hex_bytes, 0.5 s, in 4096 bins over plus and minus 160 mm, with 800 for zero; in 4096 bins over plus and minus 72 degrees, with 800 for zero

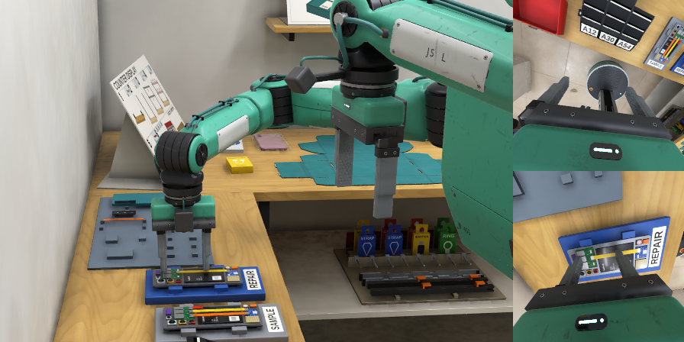R -120 604 1418, 2 100 0, 99 -2 11, 64. L 132 317 973, 0 100 0, -28 0 96, 110. Camera 649, 0 29 96, 100 -1 0

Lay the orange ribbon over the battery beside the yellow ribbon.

8028147AF8008008016AA7F78067FC800800801000
